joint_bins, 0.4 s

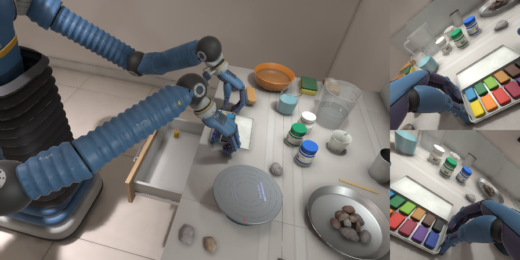R joints 81 25 -69 84 45 -78 66, 917 -44 374, -1 15 -99, 99 -15 -3, 30, tips 15 19 144, 23 64 142, 6 64 143, -10 65 137. L joints 59 17 -30 87 23 -91 40, 915 142 372, -1 -15 -99, -99 -16 3, 30, tips 15 -18 144, 23 -63 142, 6 -63 141, -10 -65 137. Torso joints 232. Camera 951 -688 1011, -13 72 -68, 97 24 6

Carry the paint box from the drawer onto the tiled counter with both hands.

130 133 128 131 132 128 126 132 127 115 126 128 141 127 128 137 127 128 138 128 129 131 131 130 131 126 126 135 128 142 127 129 114 128 128 113 128 128 118 128 128
